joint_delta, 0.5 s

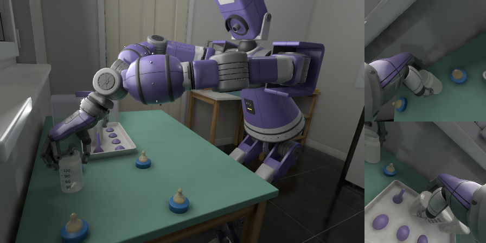R joints 132 30 -118 83 -113 48 -113, 667 -129 865, 0 0 -100, 100 1 0, 48, tips 15 13 124, 25 75 125, 6 77 125, -11 43 56. L joints 120 15 -104 44 77 -48 40, 755 119 859, 0 -1 -100, -100 -1 0, 48, tips 15 -15 125, 24 -78 126, 6 -78 126, -10 -40 66. Torso joints 354. Base. Camera 750 676 1142, -46 -83 -30, -88 47 7

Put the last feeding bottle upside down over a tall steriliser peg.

R500500500500500500500523t500491500i499514500m500512500r501498509 L500500500500500500500481t502469492i499516497m500515495r500500497
